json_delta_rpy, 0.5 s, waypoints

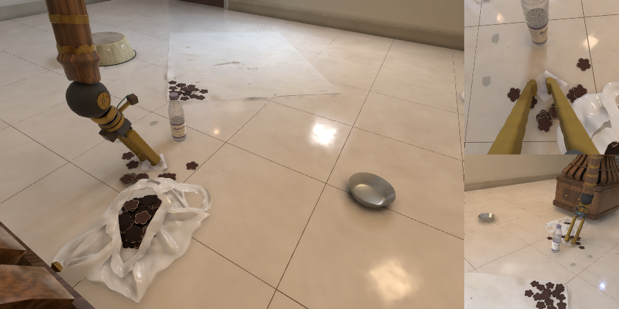R 704 314 25, 41 3 -91, 8 -100 0, 28. Camera 277 -280 632, 65 38 -66, 53 -85 2

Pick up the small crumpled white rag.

{"arm": {"position": {"x": 0.2, "y": 0.4, "z": -4.0}, "rotation": {"roll": 0.1, "pitch": -0.1, "yaw": 0.1}}}
